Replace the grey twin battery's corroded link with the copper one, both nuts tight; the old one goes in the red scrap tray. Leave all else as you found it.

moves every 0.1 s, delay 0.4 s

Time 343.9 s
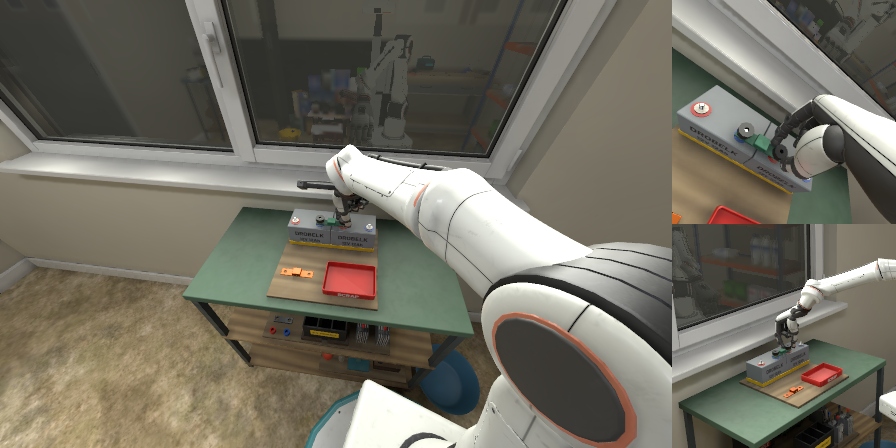C543 R503621391500600500514500599000t503551676i539581677m509563613r486557601l470555590e535532262

Rt513498499i488501499
Rt507508498i495492498
Rt503516497i500484497
Rt502518496i501482496
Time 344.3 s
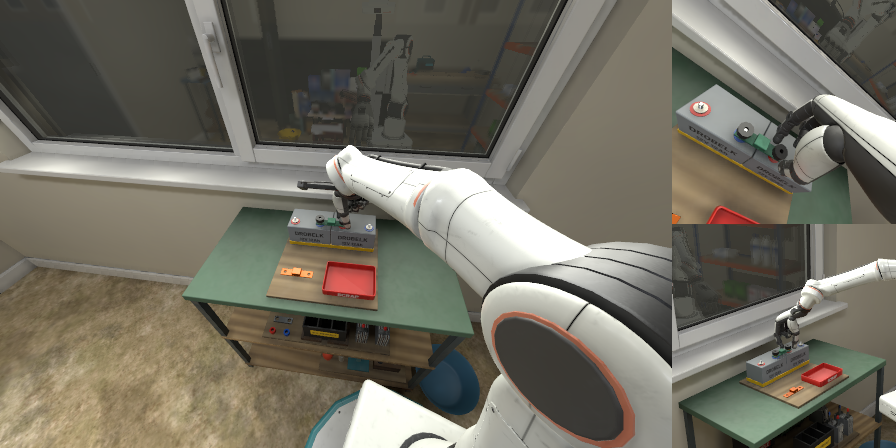C543 R503622391500600500514500599012t509543676i535591678m509563613r486557601l470555590e535532263

Rt497516497i502484496
Rt497516496i504484495
Rt496517496i505483495
Rt497518496i506483495
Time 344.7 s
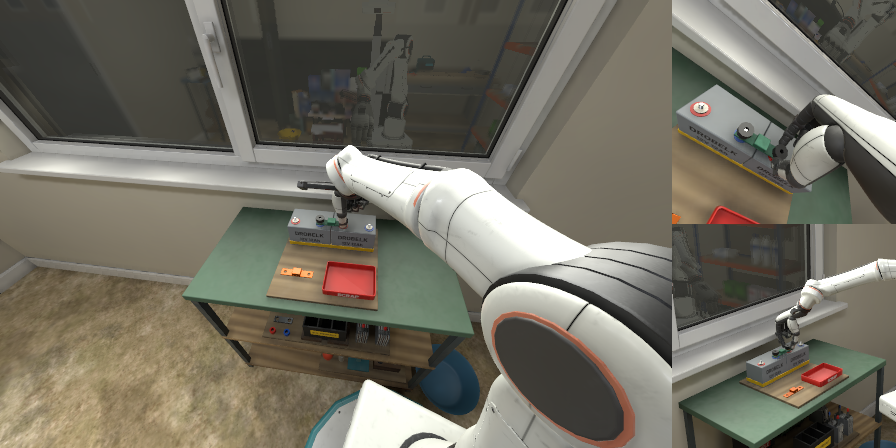C543 R503622391500600500514500599011t522544675i523589677m509563613r486557601l470555590e535532263

Rt497519496i505482495
Rt498520496i504482495
Rt500520496i502482494
Rt502520497i500482495
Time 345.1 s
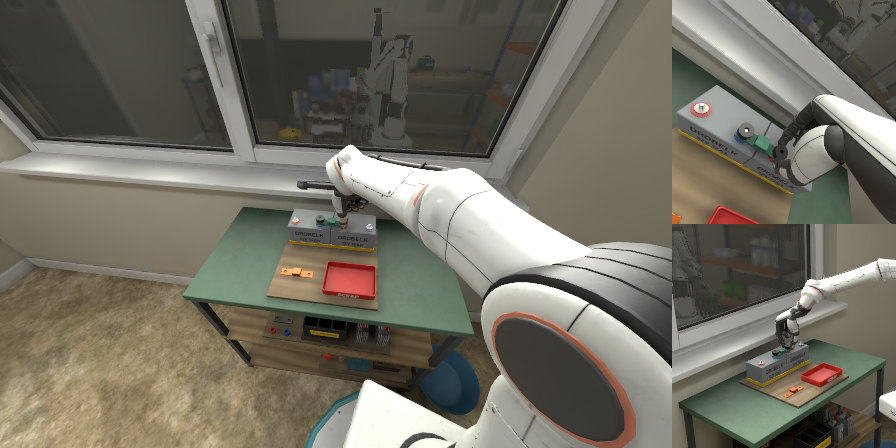C543 R503621391500600500514500599009t517545676i525588677m509563613r486557601l470555590e535532262

Ri498483495
Rt496500500i504500500
Rt495497500i505503500
Rt496496500i503505500
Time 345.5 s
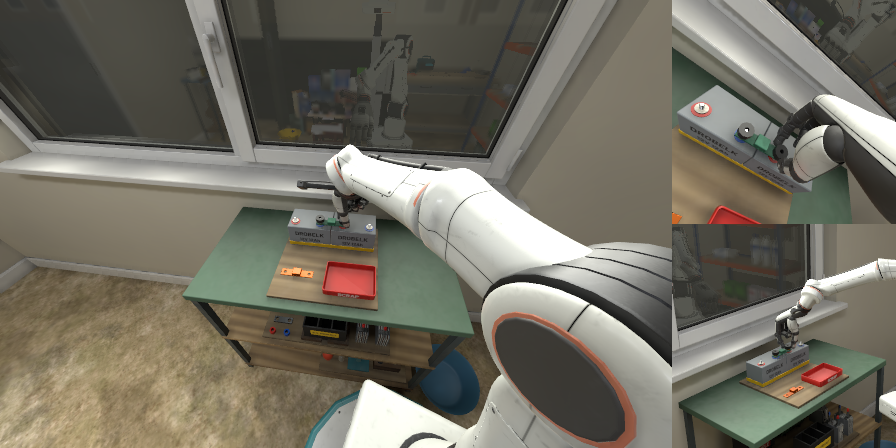C543 R503621391500600500514500599003t508550676i535584677m509563613r486557601l470555590e535532262

Rt503492500i498509501
Rt512490500i490512501
Rt518491500i484510500
Rt515495500i485504500
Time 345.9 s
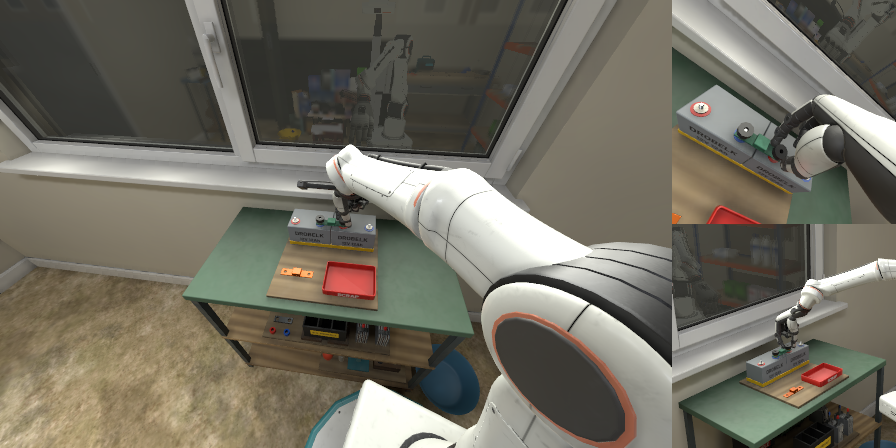C543 R504621391500600500514500599000t502552676i540580677m509563613r486557601l470555590e535532263

Rt509504499i492496499
Rt504513497i498487497
Rt503518496i502482496
Rt498516496i502483496
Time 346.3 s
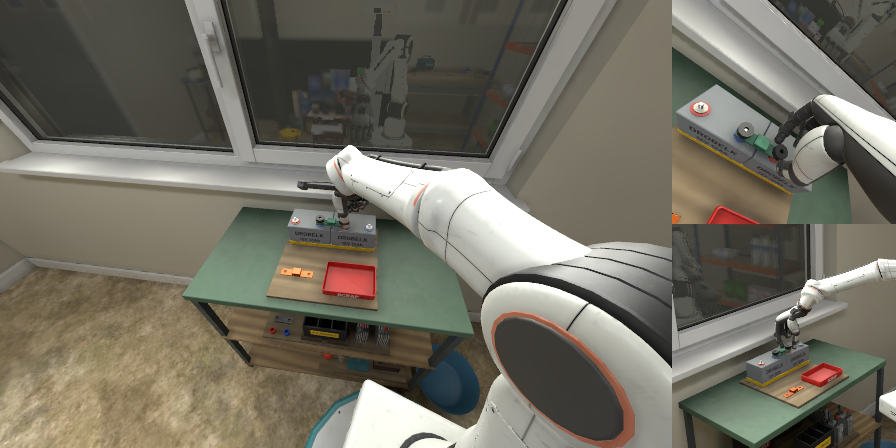C543 R503622391500600500514500599015t513542676i531592678m509563613r486557601l470555590e535532263

Ri503484496
Rt497517496i504483495
Rt496518496i505483495
Rt496519496i505482495
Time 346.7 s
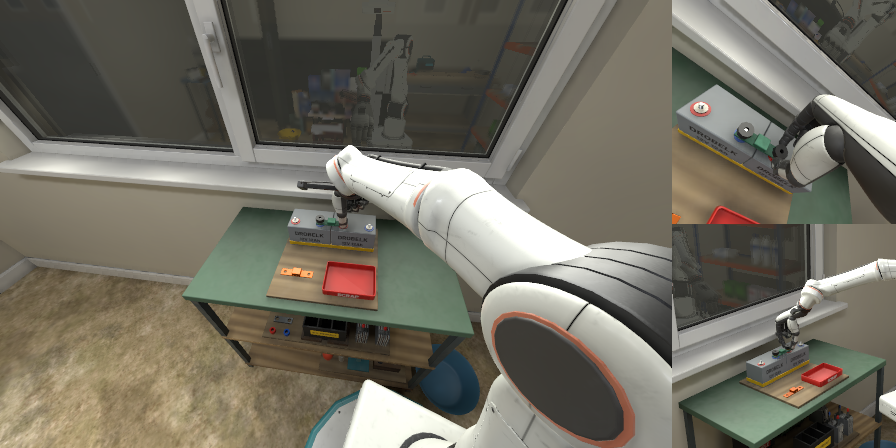C543 R503622391500600500514500599011t521544675i523589677m509563613r486557601l470555590e535532262

Rt497520495i505481494
Rt498521496i504481495
Rt500522496i502481494
Ri499481494
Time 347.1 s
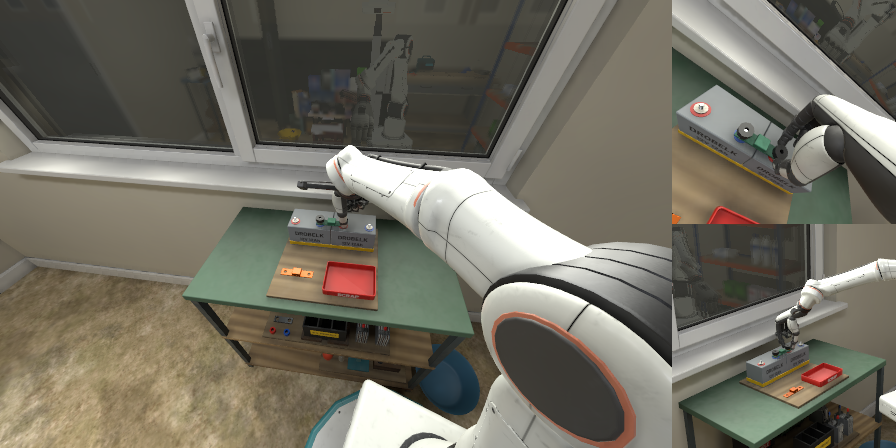C543 R503621391500600500514500599010t517545676i526588678m509563613r486557601l470555590e535532262

Rt496502500i503498500
Rt496498500i505502500
Rt496497500
Rt500495500i500507500
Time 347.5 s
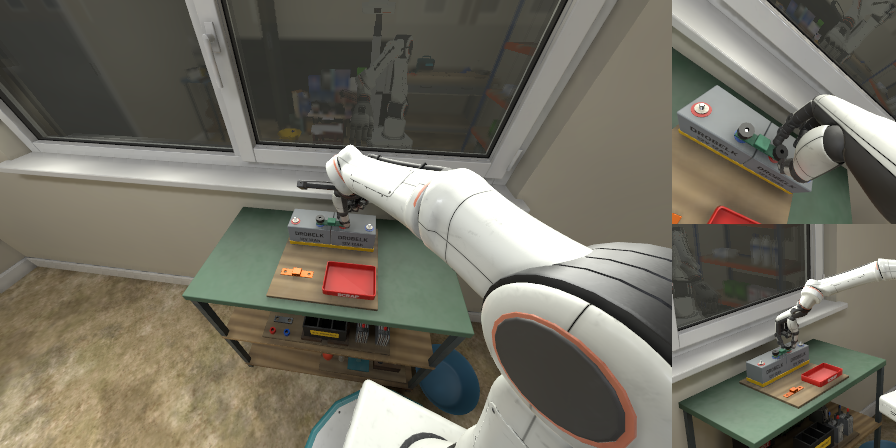C543 R503621391500600500514500599002t507550676i536583678m509563613r486557601l470555590e535532262

Rt508491500i492510500
Rt516490500i485511500
Rt518492500i484507500
Rt512500499i490500500
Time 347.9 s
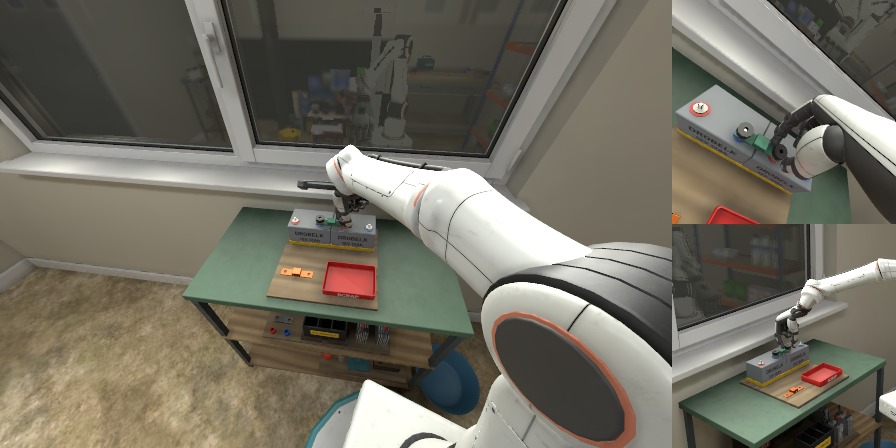C543 R504621391500600500514500599001t501550676i541581677m509563613r486557601l470555590e535532262

Rt506510498i496490498
Rt503518497i501482497
Rt498517496i502482496
Ri503483496
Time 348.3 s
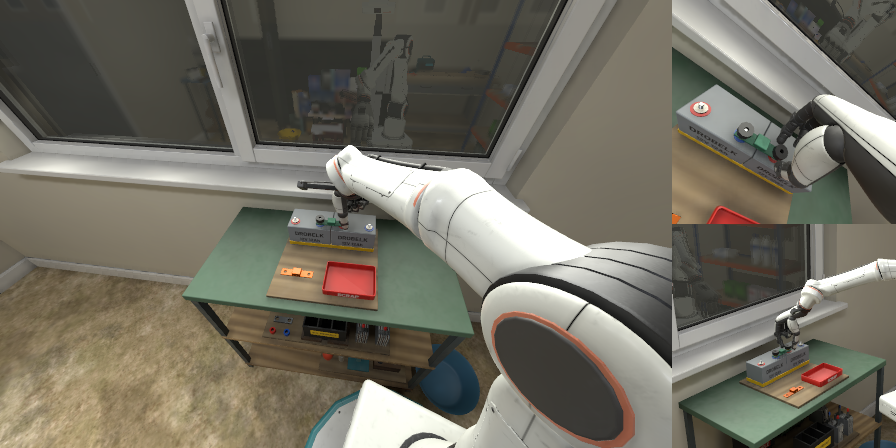C543 R503622391500600500514500599017t516540676i527593677m509563613r486557601l470555590e535532262

Rt497516496i504483495
Rt498517496i505483495
Rt498518496i505483495
Rt498519496i504482494
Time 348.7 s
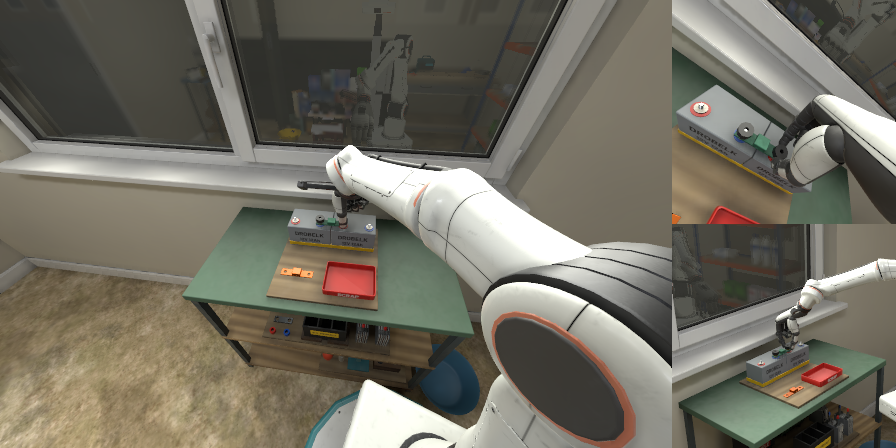C543 R503621391500600500514500599010t521544676i523589677m509563613r486557601l470555590e535532262

Rt499520496i503482494
Rt501520497i502482495
Rt503520497i500482495
Rt496502500i504498500
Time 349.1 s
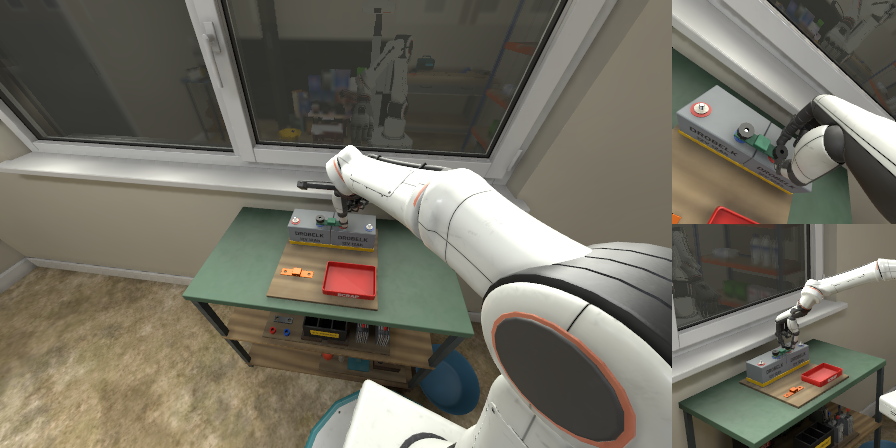C543 R503621391500600500514500599008t514546676i529587678m509563613r486557601l470555590e535532262

Rt496499500i504501500
Rt495497500i505503500
Rt498496500i502505500
Rt505492500i496509501
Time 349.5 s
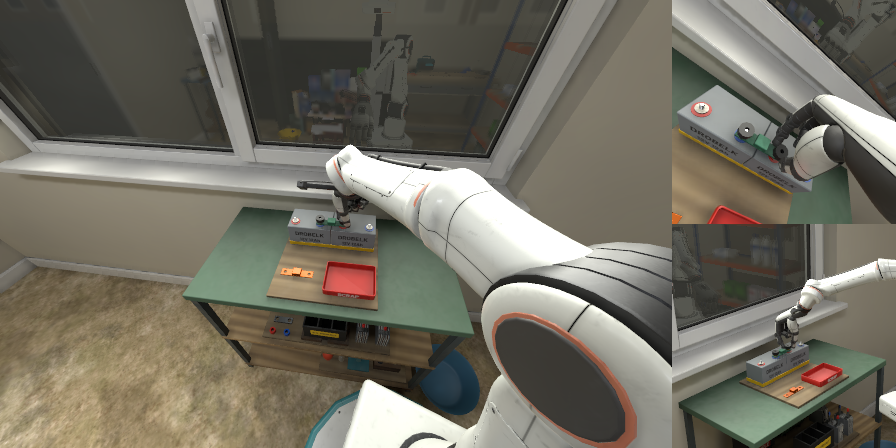C543 R503621391500600500514500599000t506552676i537582677m509563613r486557601l470555590e535532262

Rt513490500i488512501
Rt518491500i483509500
Rt514496500i487503500
Rt508506499i494494499
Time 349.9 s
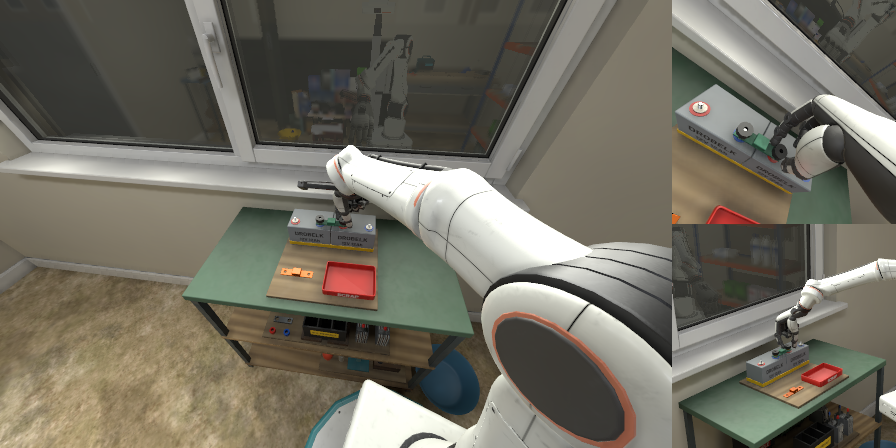C543 R504621391500600500514500599002t501550676i541582677m509563613r486557601l470555590e535532262

Rt504515497i500485497
Rt502519496i501481496
Rt498516496i502483496
Rt497516496i503484495
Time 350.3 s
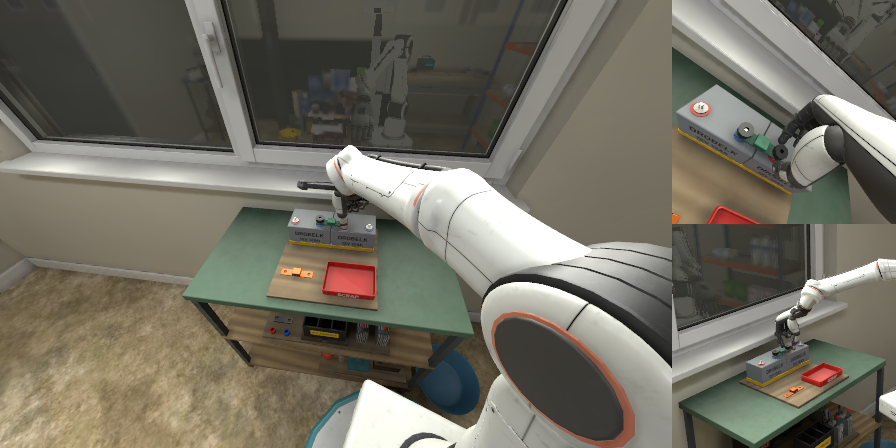C543 R503622391500600500514500599018t519540676i524594678m509563613r486557601l470555590e535532263

Rt497516495i505484494
Rt496518495i505483494
Rt497519496i505483495
Rt498520496i504482495
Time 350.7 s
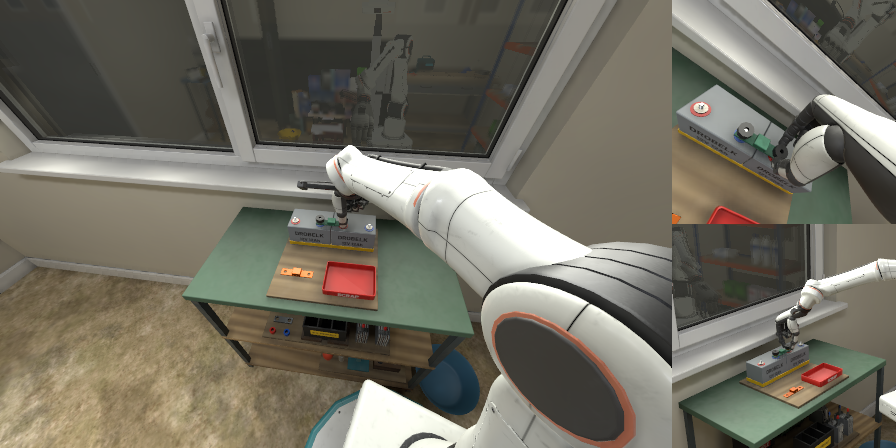C543 R503621391500600500514500599010t521545676i523588678m509563613r486557601l470555590e535532262

Rt499521497i503481495
Rt501521497i501481495
Ri499482494
Rt496502500i504499500
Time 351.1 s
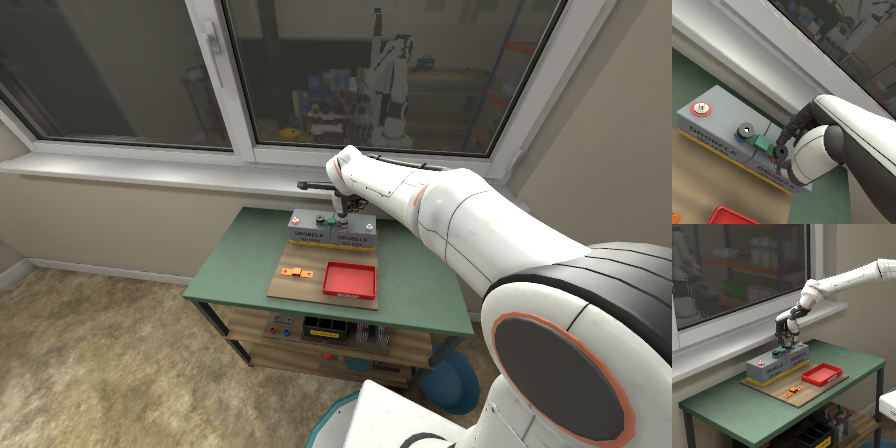C543 R503621391500600500514500599008t514546675i529587677m509563613r486557601l470555590e535532262

Rt495498500i505503500
Rt496497500
Rt502494499i499508500
Rt510491500i491512501
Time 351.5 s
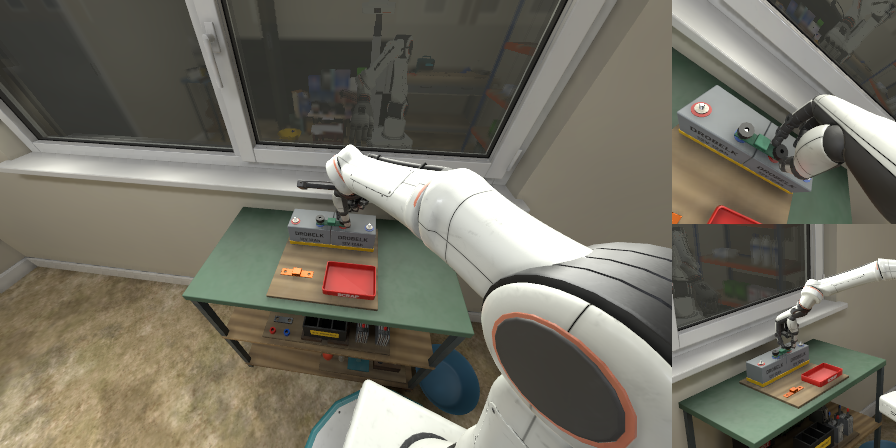C543 R503621391500600500514500599000t505551676i538581678m509563613r486557601l470555590e535532262

Rt517490500i485512501
Rt516493500i484506500
Rt511501499i491497499
Rt505512497i497488497
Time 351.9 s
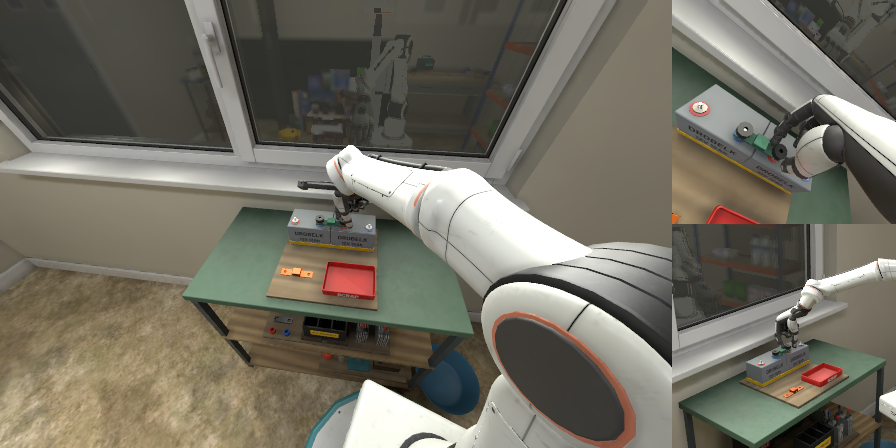C543 R503621391500600500514500599003t501549676i541583677m509563613r486557601l470555590e535532262

Rt503518496i501482496
Rt498517496i502482496
Ri503483496
Rt497517496i504483495
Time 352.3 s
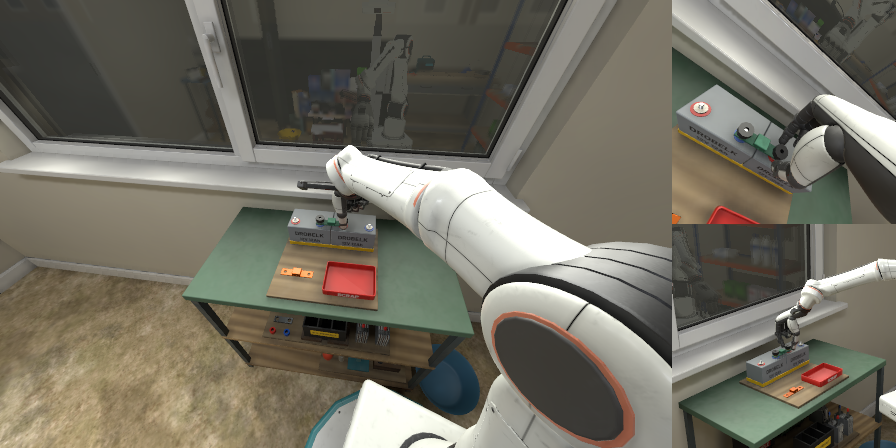C543 R503621391500600500514500599017t520540676i523593677m509563613r486557601l470555590e535532263

Rt496518495i505483494
Rt496519495i505482494
Rt496521495i505481494
Rt498522496i504481494
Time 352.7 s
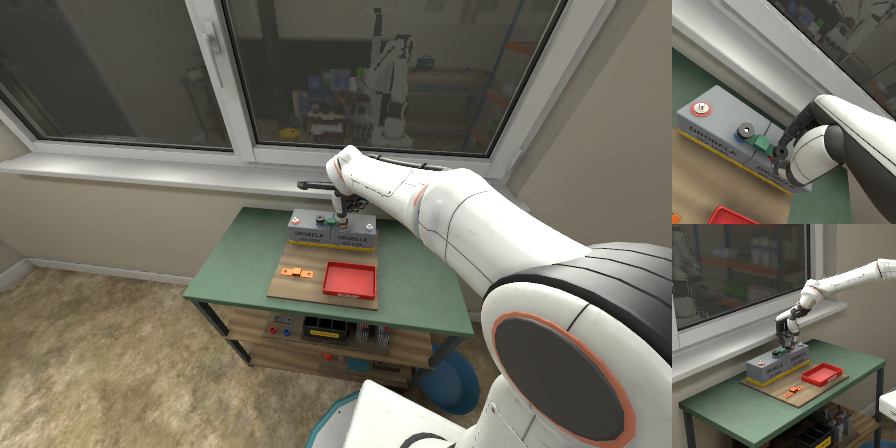C543 R503621391500600500514500599011t520544676i523589678m509563613r486557601l470555590e535532262

Rt500521497i501481495
Rt503520497i499482495
Rt497502501i503498501
Rt496498500i505502500
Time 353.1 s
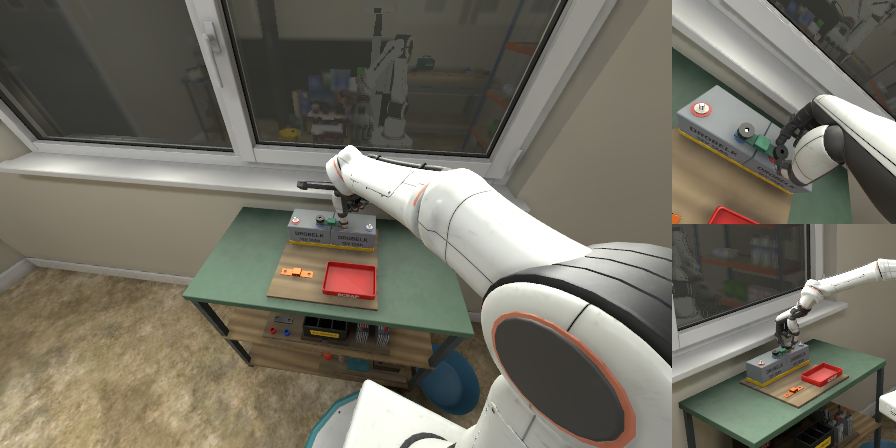C543 R503621391500600500514500599008t512546675i531587677m509563613r486557601l470555590e535532262

Rt496497500i505504500
Rt499495500i501506500
Rt507491500i495510501
Rt515490500i487512501
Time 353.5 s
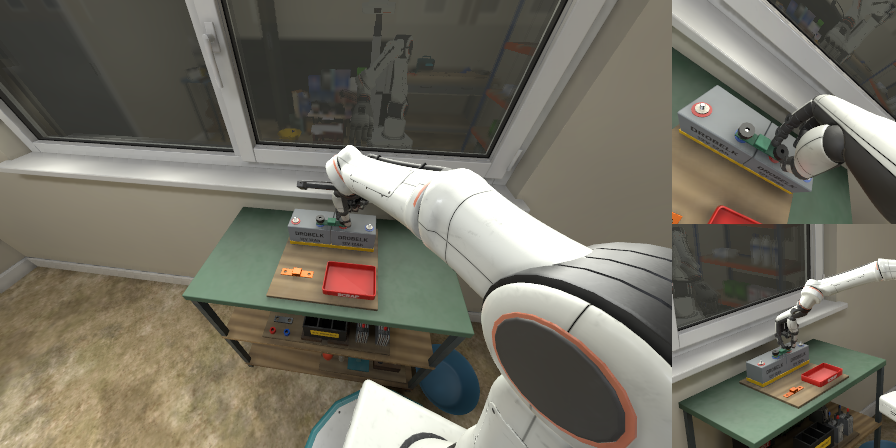C543 R503621391500600500514500599000t504553676i538581677m509563613r486557601l470555590e535532262

Rt518492500i483508500
Rt513498499i488501499
Rt507508498i495492498
Rt503516497i500484497
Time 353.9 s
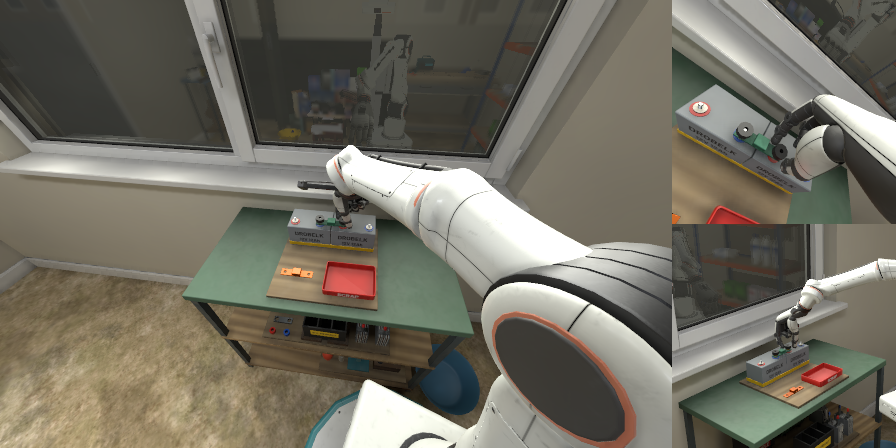C543 R503621391500600500514500599007t503547676i539587677m509563613r486557601l470555590e535532262

Rt502518496i501482496
Rt497516497i502484496
Rt497516496i504484495
Rt496517496i505483495
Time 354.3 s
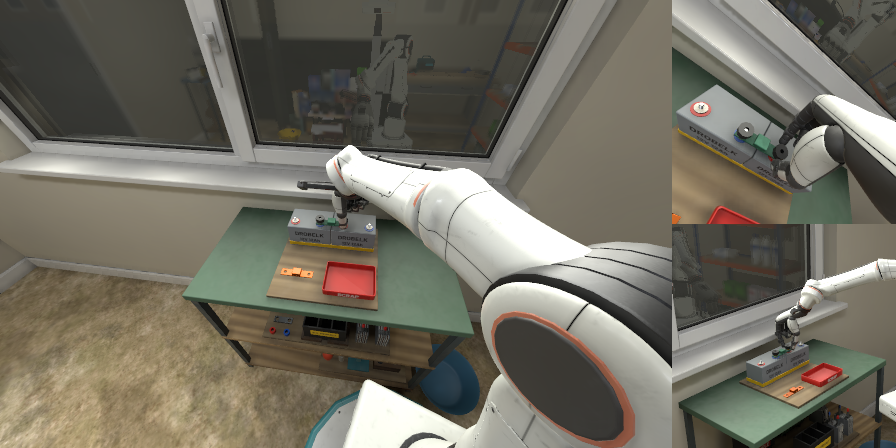C543 R503621391500600500514500599014t521542675i523591677m509563613r486557601l470555590e535532263

Rt497518496i506483495
Rt497519496i505482495
Rt498520496i504482495
Rt500520496i502481494
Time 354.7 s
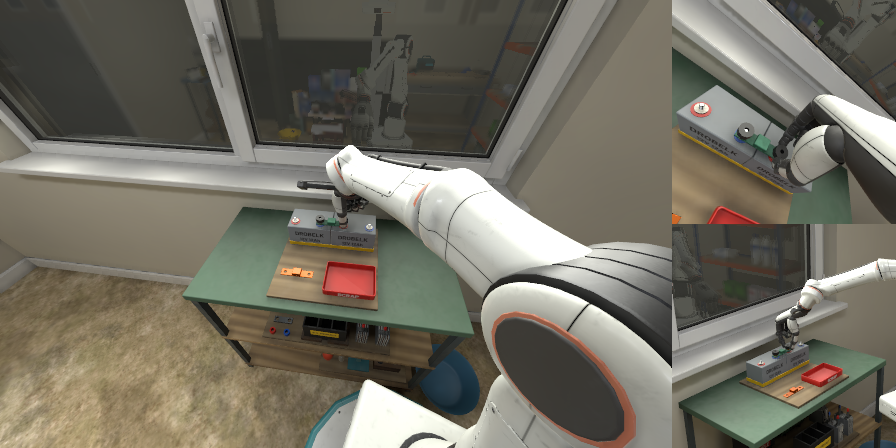C543 R503621391500600500514500599009t519545676i523588677m509564613r486557601l470555590e535532262

Rt502520496
Ri498483495
Rt496501500i504500500
Rt495498500i506503500
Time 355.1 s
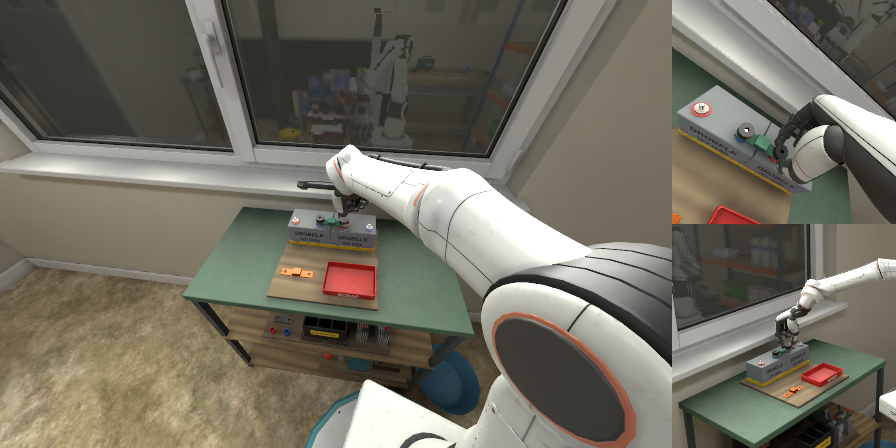C543 R503621391500600500514500599005t510548676i533585678m509564613r486557601l470555590e535532262

Rt496496500i503505500
Rt503492500i497509501
Rt512490500i490512501
Rt518491500i484509500
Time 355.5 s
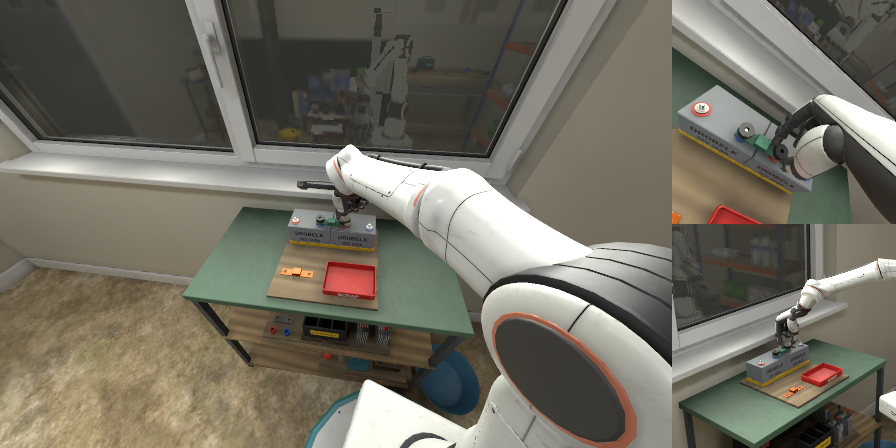C543 R503621391500600500514500599000t504552675i539581677m509564613r486557601l470555590e535532262

Rt516495500i486504500
Rt509503499i492496499
Rt504513498i498487498
Rt502519496i501482496
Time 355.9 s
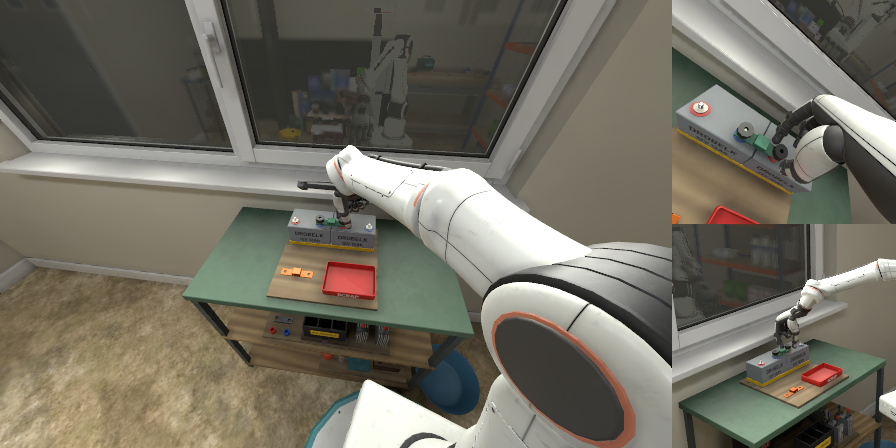C543 R503622391500600500514500599010t506545676i537589678m509564613r486557601l470555590e535532263

Rt498517496i502483496
Rt497516496i503483495
Rt497517496i505483495
Rt496518496i505483495
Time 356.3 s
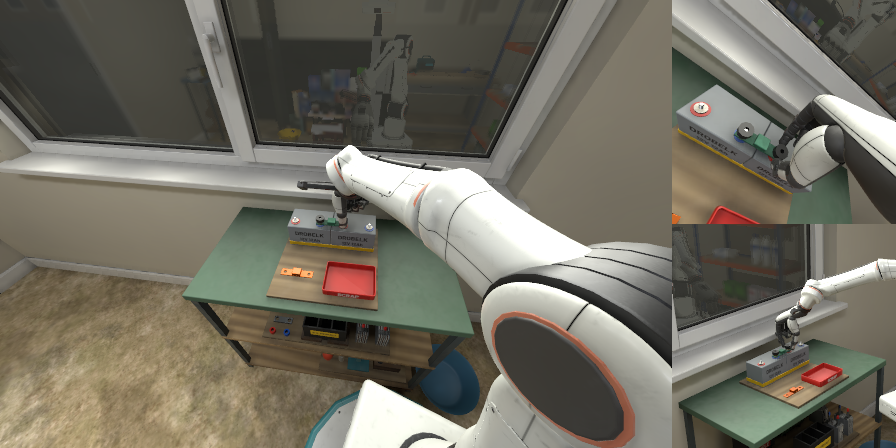C543 R503622391500600500514500599012t521543675i523590677m509564613r486557601l470555590e535532263

Rt496519495i506482494
Rt497520495i505481494
Rt498521496i503480494
Rt501521497i501481495
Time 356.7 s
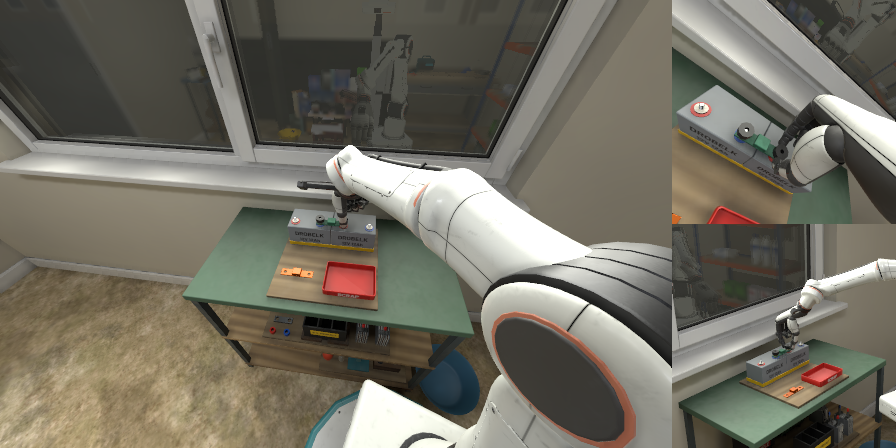C543 R503621391500600500514500599010t519545676i524589678m509564613r486557601l470555590e535532262

Rt503520497i498482495
Rt497502500i504498500
Rt496498500i505502500
Rt496497500i505503500
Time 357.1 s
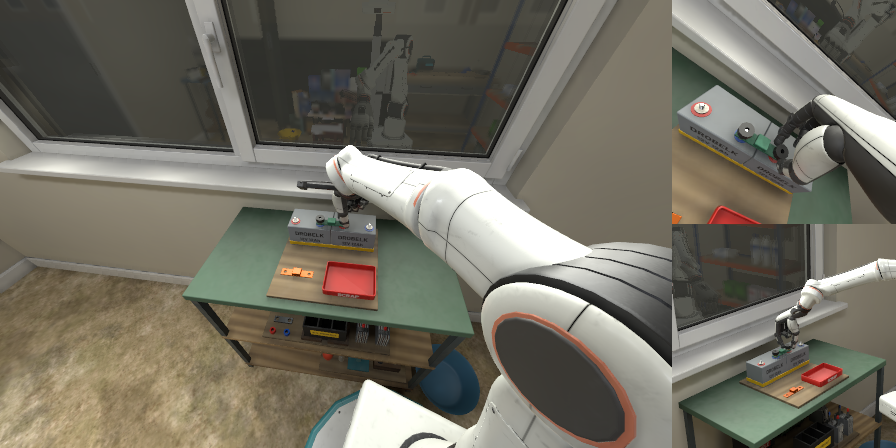C543 R503621391500600500514500599005t509548675i535585677m509564613r486557601l470555590e535532262

Rt500494500i500507500
Rt508491500i492511500
Rt516490500i485511501
Rt518492500i484507500
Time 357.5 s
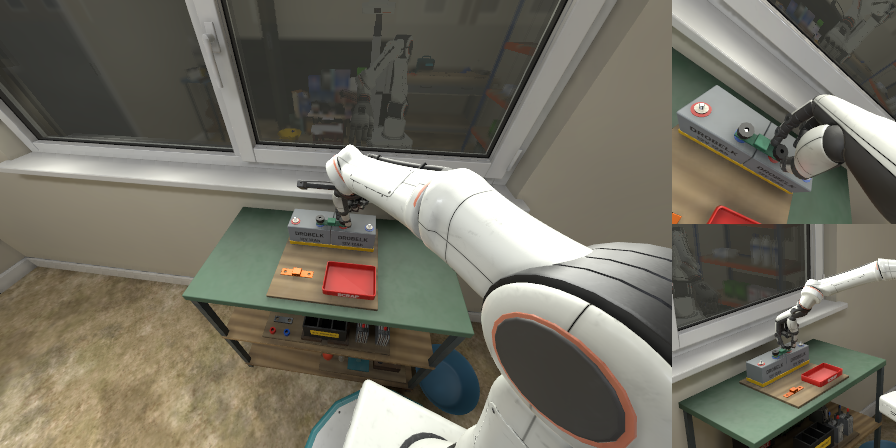C543 R503621391500600500514500599000t503551676i540581677m509564613r486557601l470555590e535532263

Rt512499500i490500500
Rt506510498i497490498
Rt502518496i500483496
Rt498517496i502482496
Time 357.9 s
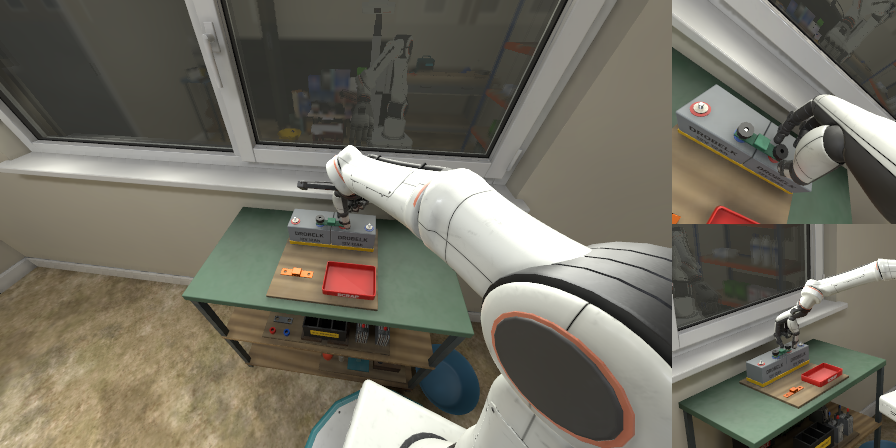C543 R503622391500600500514500599013t510543676i533591677m509564613r486557601l470555590e535532263

Rt497516496
Rt497516496i504483495
Rt497517496i504483495
Rt497518496i505483495
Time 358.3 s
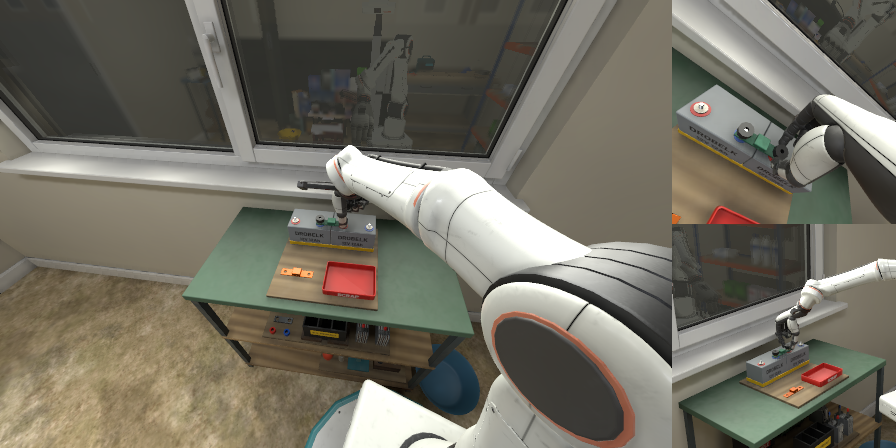C543 R503622391500600500514500599010t522544675i523589677m509564613r486557601l470555590e535532262

Rt498519496i505482495
Rt498520496i504482494
Rt500520496i502482494
Rt502520497i500482495
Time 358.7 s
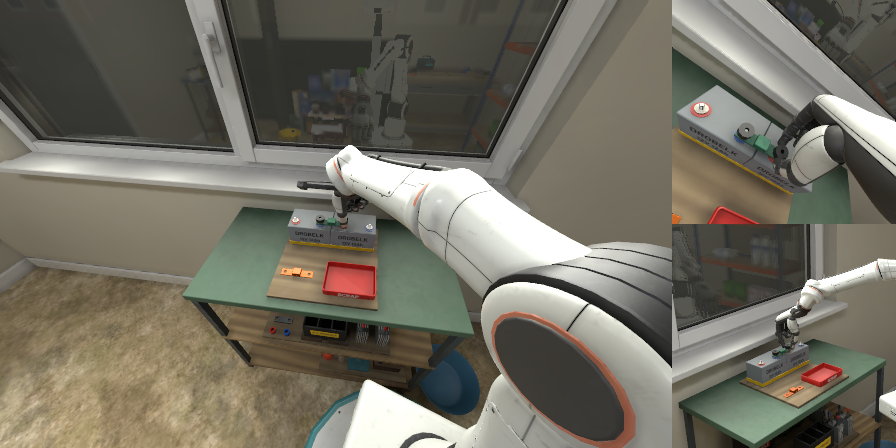C543 R503621391500600500514500599009t517545676i526588678m509564613r486557601l470555590e535532262

Rt495503500i504498500
Rt495500500i504501500
Rt495498500i505503500
Rt498496500i502505500
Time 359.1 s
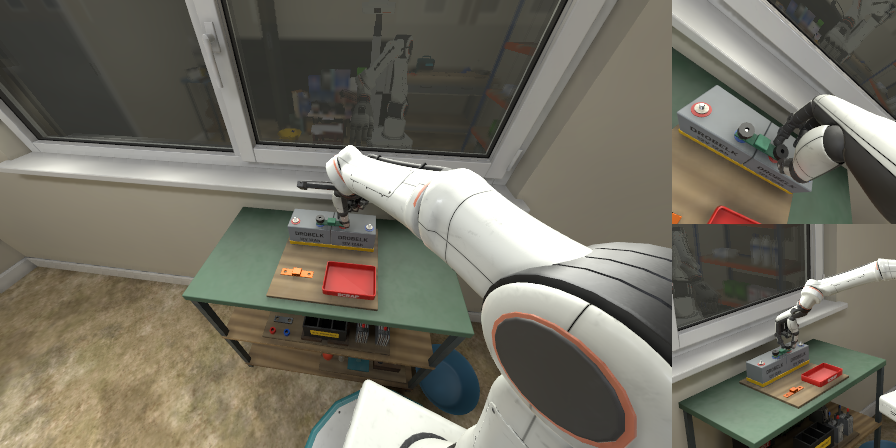C543 R503621391500600500514500599003t508550676i535584677m509564613r486557601l470555590e535532262

Rt505492500i496509501
Rt514490500i488512501
Rt518491500i483508500
Rt515496500i487503500
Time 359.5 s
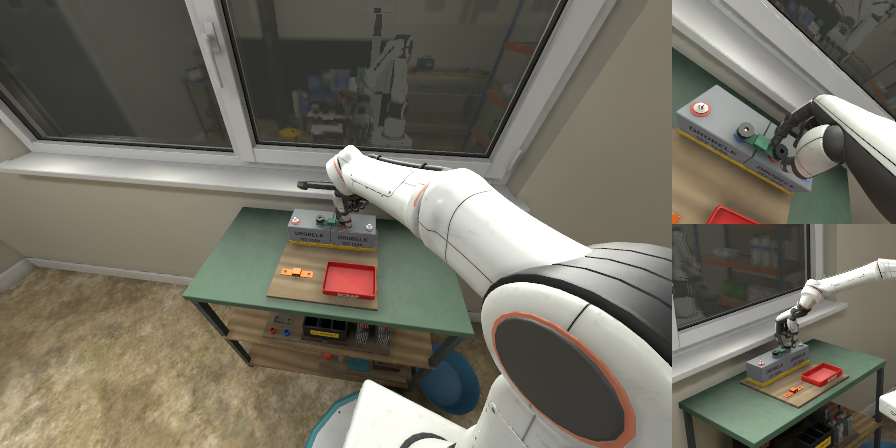C543 R504621391500600500514500599000t501551676i540581677m509564613r486557601l470555590e535532262

Rt508505499i494494499
Rt504515497i500485497
Rt502519496i501481496
Rt498516496i502483496
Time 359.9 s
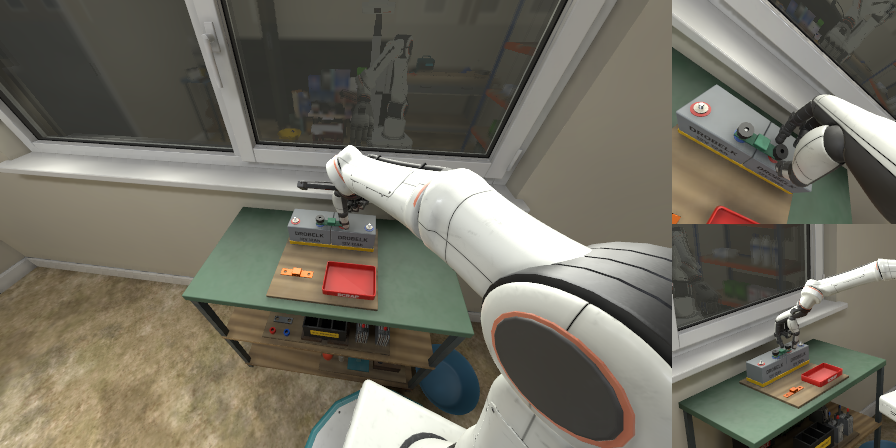C543 R503622391500600500514500599016t514541676i529593678m509564613r486557601l470555590e535532262

Rt497516496i503484495
Rt496517495i505483494
Rt496518495i505483494
Rt496519495i505482494
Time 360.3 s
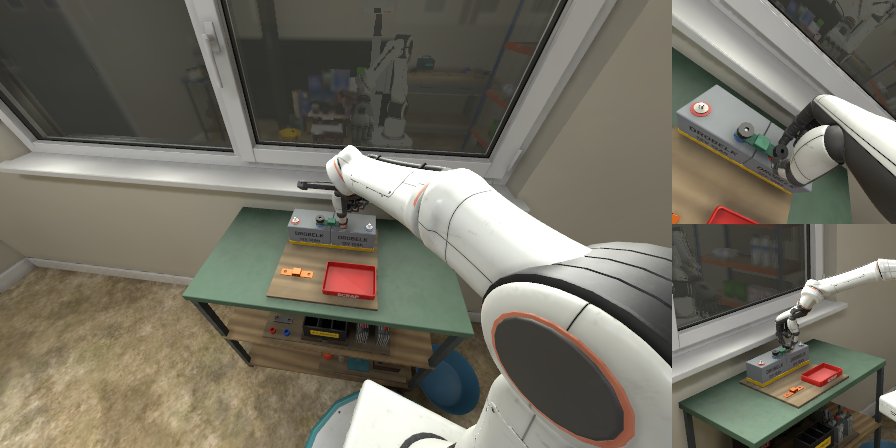C543 R503622391500600500514500599010t521545676i523589677m509564613r486557601l470555590e535532262

Rt497520496i504482495
Rt499521497i504481495
Rt501521497i502481495
Rt503521496i499482494
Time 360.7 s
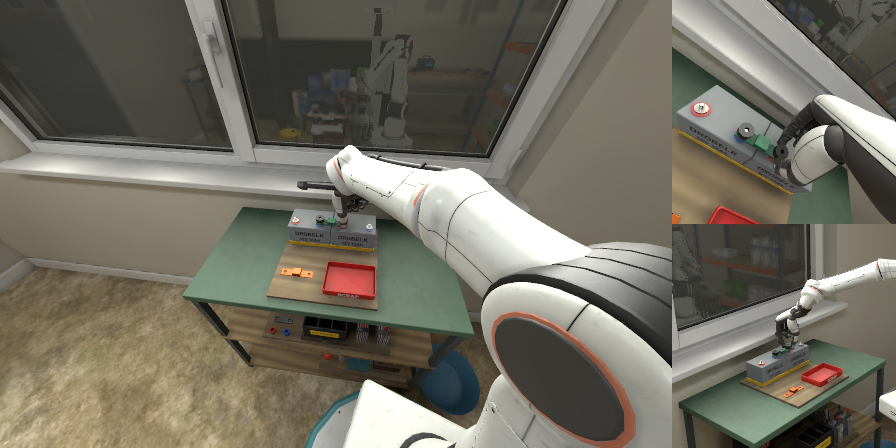C543 R503621391500600500514500599009t516545676i527588677m509564613r486557601l470555590e535532262

Rt506513498i498488496
Rt500504500i500497499
Rt495498500i504503500
Rt495497499i503504500
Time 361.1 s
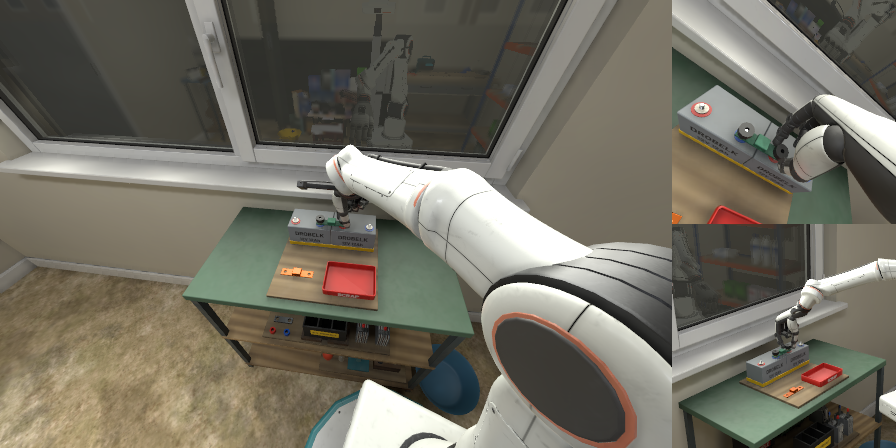C543 R503621391500600500514500599002t507550676i537583678m509564613r486557601l470555590e535532262

Rt502493499i498509500
Rt511490500i490512501
Rt518491500i484510500
Rt499500500i501500500
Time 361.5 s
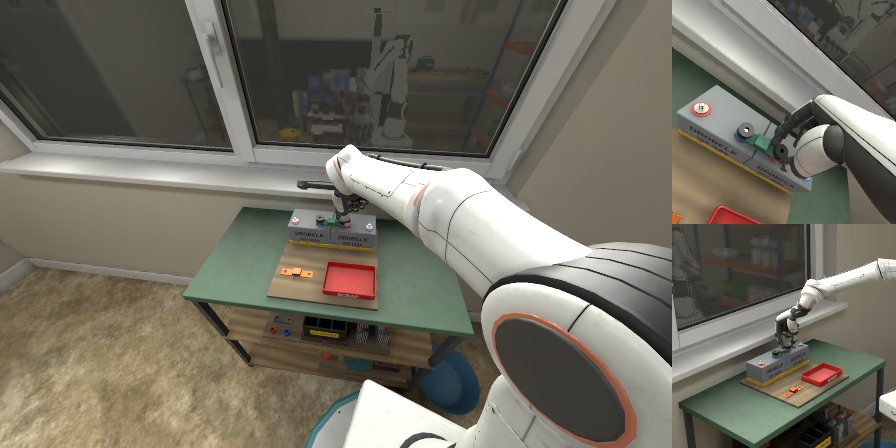C543 R503621391500600500514500599000t504551676i540581677m509564613r486557601l470555590e535532263

Rt500501501i499500501m500499497r500500499l500500499
Rt506498501i494501501m500498493r499501495l500500497
hold
Rt508508500i492502500r500500495l500500496
